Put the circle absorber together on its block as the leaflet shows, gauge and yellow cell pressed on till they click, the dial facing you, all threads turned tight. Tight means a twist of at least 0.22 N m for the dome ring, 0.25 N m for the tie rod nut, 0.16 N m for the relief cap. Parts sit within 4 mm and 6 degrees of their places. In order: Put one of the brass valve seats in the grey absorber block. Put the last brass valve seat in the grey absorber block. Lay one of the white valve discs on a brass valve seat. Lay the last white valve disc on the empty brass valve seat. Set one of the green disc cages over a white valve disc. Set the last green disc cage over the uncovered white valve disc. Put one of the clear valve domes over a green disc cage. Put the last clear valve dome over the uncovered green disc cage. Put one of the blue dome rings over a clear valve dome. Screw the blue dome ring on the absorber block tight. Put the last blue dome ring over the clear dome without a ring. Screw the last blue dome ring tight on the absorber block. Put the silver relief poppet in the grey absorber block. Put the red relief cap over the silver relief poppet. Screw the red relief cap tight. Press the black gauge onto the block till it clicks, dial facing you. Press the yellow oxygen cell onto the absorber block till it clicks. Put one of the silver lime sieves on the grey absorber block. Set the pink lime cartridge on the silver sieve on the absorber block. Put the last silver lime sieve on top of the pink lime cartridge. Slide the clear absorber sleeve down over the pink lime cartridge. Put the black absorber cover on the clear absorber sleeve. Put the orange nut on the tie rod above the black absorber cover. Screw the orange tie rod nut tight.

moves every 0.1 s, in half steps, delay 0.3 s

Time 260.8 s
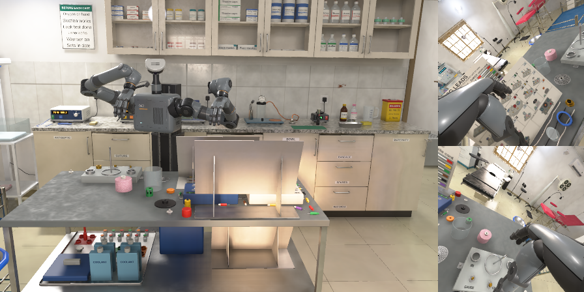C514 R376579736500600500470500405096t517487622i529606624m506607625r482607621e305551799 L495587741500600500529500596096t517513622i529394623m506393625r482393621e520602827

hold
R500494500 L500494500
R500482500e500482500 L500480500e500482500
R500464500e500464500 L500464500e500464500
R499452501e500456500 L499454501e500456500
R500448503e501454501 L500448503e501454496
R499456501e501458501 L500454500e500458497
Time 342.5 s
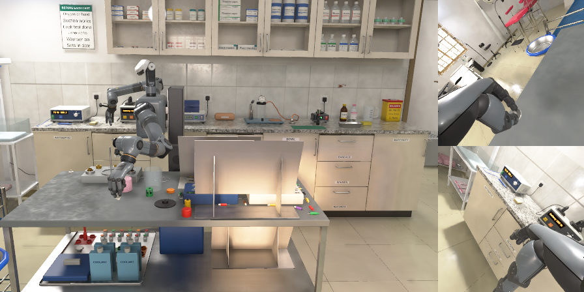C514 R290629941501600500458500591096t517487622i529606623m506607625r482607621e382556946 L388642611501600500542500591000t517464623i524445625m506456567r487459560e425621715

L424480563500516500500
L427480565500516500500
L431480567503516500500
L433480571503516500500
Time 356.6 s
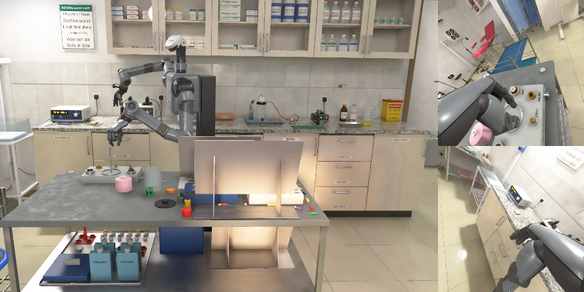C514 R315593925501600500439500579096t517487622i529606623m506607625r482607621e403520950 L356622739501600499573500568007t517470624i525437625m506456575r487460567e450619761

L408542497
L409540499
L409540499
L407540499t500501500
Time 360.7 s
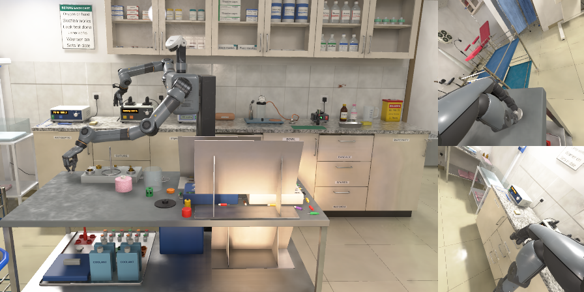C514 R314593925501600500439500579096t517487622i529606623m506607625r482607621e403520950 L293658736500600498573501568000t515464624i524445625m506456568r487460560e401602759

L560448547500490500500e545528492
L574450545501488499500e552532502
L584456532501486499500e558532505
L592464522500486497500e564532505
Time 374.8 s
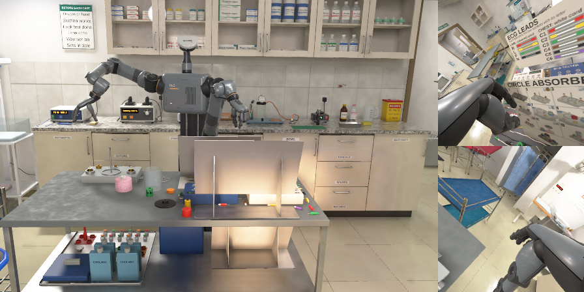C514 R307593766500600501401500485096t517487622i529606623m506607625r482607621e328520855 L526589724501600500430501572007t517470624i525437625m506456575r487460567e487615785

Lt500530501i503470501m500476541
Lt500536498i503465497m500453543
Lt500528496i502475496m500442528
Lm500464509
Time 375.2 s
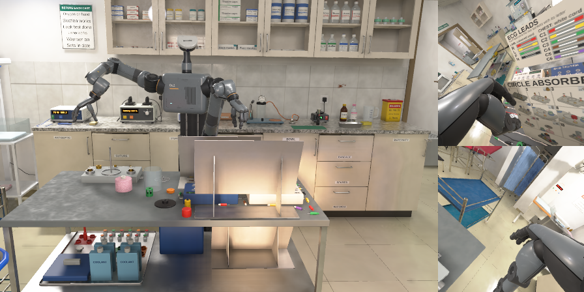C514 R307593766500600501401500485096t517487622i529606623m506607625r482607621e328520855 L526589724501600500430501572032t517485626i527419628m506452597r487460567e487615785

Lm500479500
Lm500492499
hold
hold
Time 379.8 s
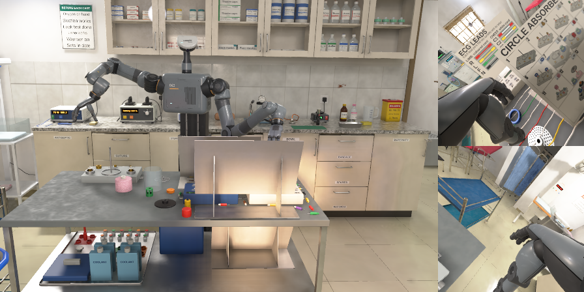C514 R307593765500600501401500485096t517487622i529606623m506607625r482607621e328520855 L569625722502600500527500596061t517493624i527415625m506416625r487460567e518617798

L454560564500522503500t500496500e511484623
L457556559500520503500t500498500r500500499e514474612
L467544546499516501500t500494500i500504500m500503500r500500497e514474584
L477528531499510501500t500500499i500501500m500501500r500500499e513480557
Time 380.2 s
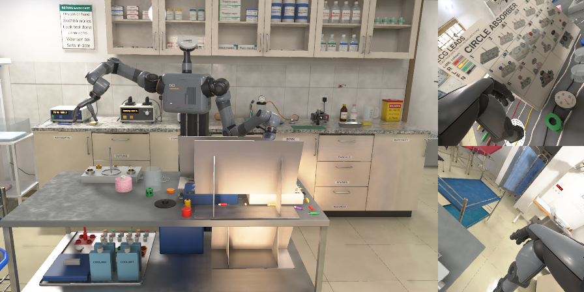C514 R307593766500600501401500485096t517487622i529606623m506607625r482607621e328520855 L560639737502600500544499590051t517488624i527420625m506420625r487460567e520617826

L488514514t500496500i500502500m500503500e510488527
L497504503501502501500t500501500i500499500m500499500r500500502
Lm500499500r500500501
Lt500501500m500499500
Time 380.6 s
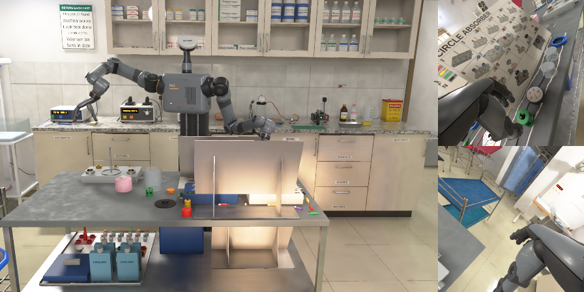C514 R307593766500600501401500485096t517487622i529606623m506607625r482607621e328520855 L554647746501600500553500585045t517484623i526423625m506422625r487460565e522613839

L500502500
L499516501e507492510
L499532501e517486520
L501536501e521484521
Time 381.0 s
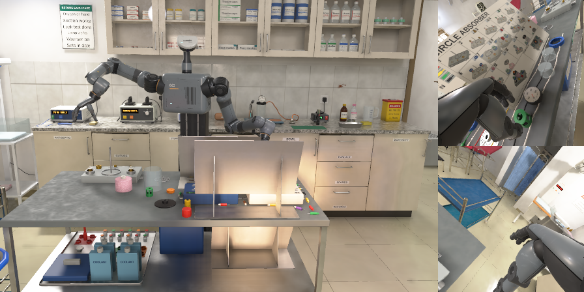C514 R307593766500600501401500485096t517487622i529606623m506607625r482607621e328520855 L553647745501600500554500584046t517484624i526422625m506422625r487460567e523613839

L501530501e522484517
L500518500e514490512
hold
hold
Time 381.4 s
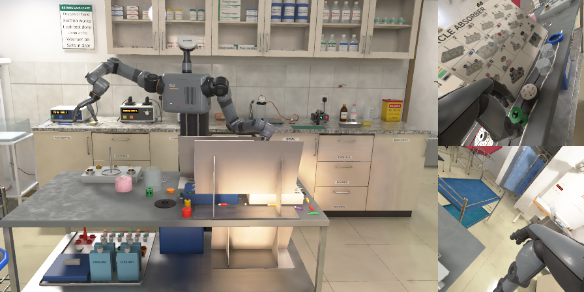C514 R307593766500600501401500485096t517487622i529606623m506607625r482607621e328520855 L553654746501600500554499584046t517484624i526422625m506422625r487460567e527609843

Lt500497500i500503500m500503500
Lt500495500i500505500m500505500
Lt500495500m500505500
Lt500496500i500505500m500505500
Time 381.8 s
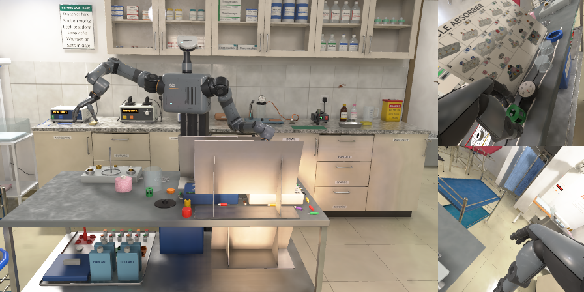C514 R307593766500600501401500485096t517487622i529606623m506607625r482607621e328520855 L553655746501600500554500584046t517484624i526422625m506422625r487460567e528609843

Lt500496500i500505500m500505500
Lt500496500i500505500m500505500
Lt500496500i500505500m500505500
Lt500501500i500501500m500505500
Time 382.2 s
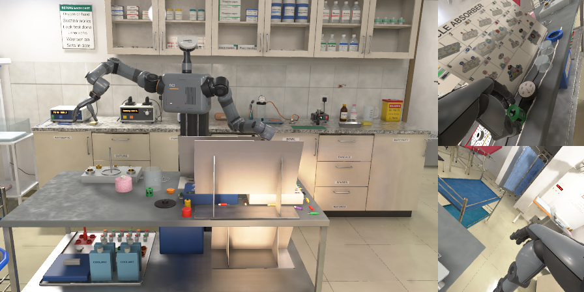C514 R307593766500600501401500485096t517487622i529606623m506607625r482607621e328520855 L553655746501600500554500584034t517479624i526428625m506428625r487460567e528609843

Lt500498500i500501500m500501500
Lt501493499i500503499m500502499r500500499
Lt501487497i500505498m500503498r500500497
Lt500492498i500503499m500502499
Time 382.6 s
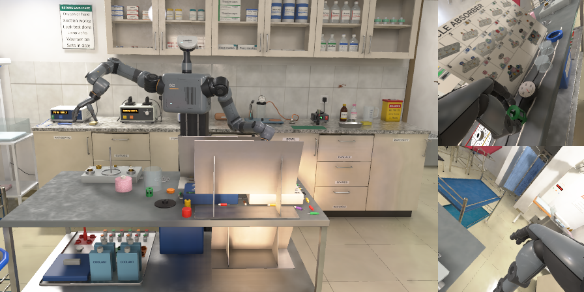C514 R307593766500600501401500485096t517487622i529606623m506607625r482607621e328520855 L553655746501600500554500584030t517479624i525431625m506433625r487460567e528609843

Li500504499m500503499r500500497
Lt501493499r500500497
Li500505499r500500497
Lt501492499r500500497
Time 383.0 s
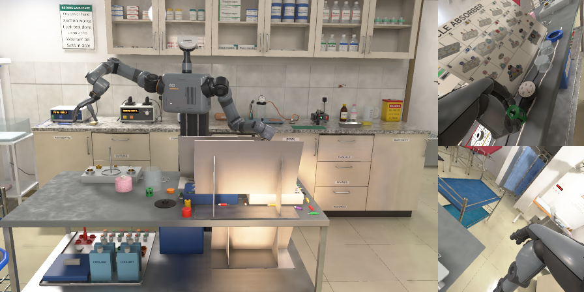C514 R307593766500600501401500485096t517487622i529606623m506607625r482607621e328520855 L553655746501600500554500584027t517476623i526431624m506433624r487460564e528609843

Lr500500497
L500496500t501491498
L500482497r500499498
L499462493i500505499m500504498
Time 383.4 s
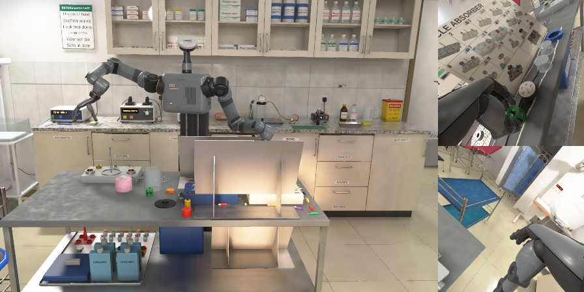C514 R307593766500600501401500485096t517487622i529606623m506607625r482607621e328520855 L553655746501600500554500584027t517476624i525431624m506433625r487460560e528609843

L495438480i500506499r500499499
L488422467t501491498r500499499
L479414462m500504499r500499499
L472410460t501490498r500499499
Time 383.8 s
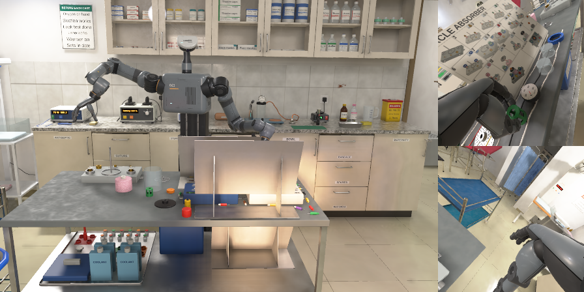C514 R307593766500600501401500485096t517487622i529606623m506607625r482607621e328520855 L553649745501600500554499584027t517476623i525431624m506433624r487459558e530609842

L464408457e526502452
L457412458e523504447
L450418460t501489498e523500444
L443422461500500500500e523498441
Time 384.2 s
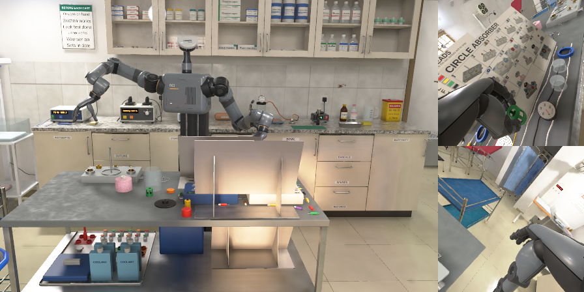C514 R307593766500600501401500485096t517487622i529606623m506607625r482607621e328520855 L549632737501600500554499584027t517476623i525432625m506433624r487458557e535608837

L437424461e522498434
L433430462e519496431
L426434464500500500500e515492427
L421440465
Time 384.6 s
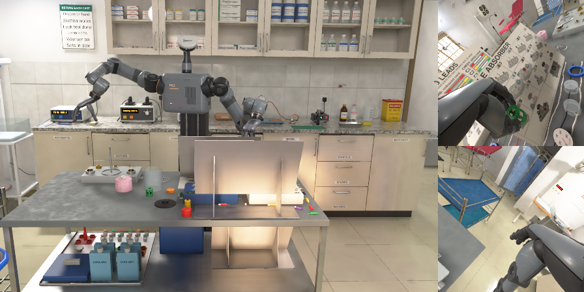C514 R307593766500600501401500485096t517487622i529606623m506607625r482607621e328520855 L536611727501600500553499585027t517476623i525431625m506433624r486458557e542608821

L418444468
L416448468
L410452468
L408458469e518462424
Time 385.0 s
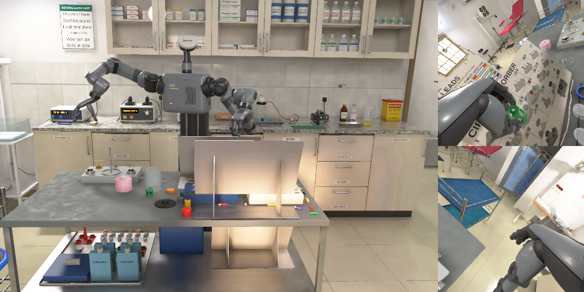C514 R307593766500600501401500485096t517487622i529606623m506607625r482607621e328520855 L519597719502600500553499585027t517476623i525431625m506433624r486458557e545606804

L406462472e515458424
L406468475e493468424
L401472476e474474422
L397476477e463476422
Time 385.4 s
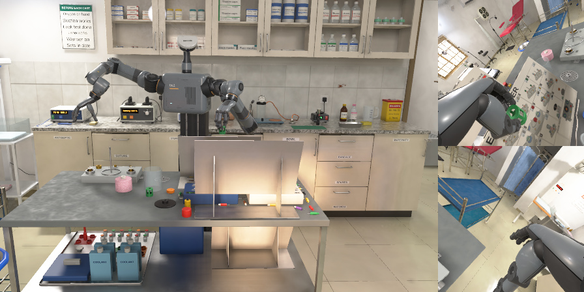C514 R307593766500600501401500485096t517487622i529606623m506607625r482607621e328520855 L499587712502600500552499585027t517476623i525431625m506433624r486458557e547599786

L398482479
L397488480
L397492483
L396496484
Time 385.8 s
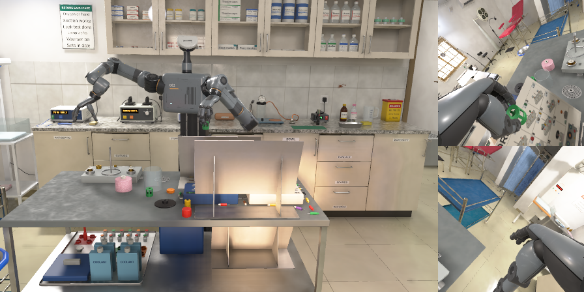C514 R307593766500600501401500485096t517487622i529606623m506607625r482607621e328520855 L478581707502600500552499585027t517476623i525431625m506433624r486458557e540593768

L396504487500502500500
L393510490
L391514491
L395520493
